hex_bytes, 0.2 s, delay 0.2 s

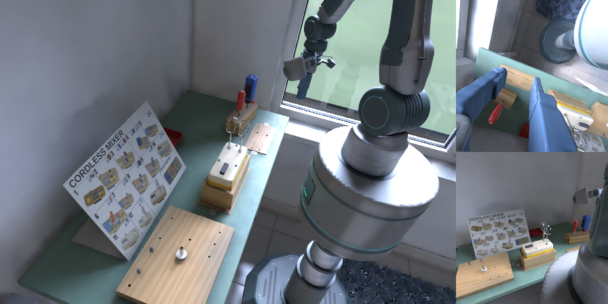R 332 593 1022, 2 100 1, -24 2 -97, 46. Base. Camera 1661, 7 66 75, 99 -10 0

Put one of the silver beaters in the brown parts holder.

6AC9D27DA7FB7EA8197D2800800800
